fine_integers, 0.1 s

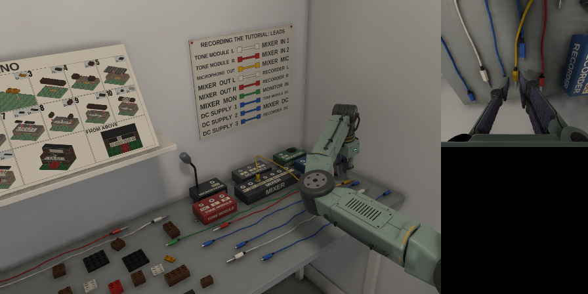R 677 -447 61, -2 -18 -98, 94 -34 4, 20. Base. Camera 226 595 706, 66 -61 -43, -70 -71 -8
67707,-44694,6097,24555,17244,-1881,2018,0,0,0

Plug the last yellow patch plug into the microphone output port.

67693,-44643,5892,24460,17192,-1923,2018,0,19,1
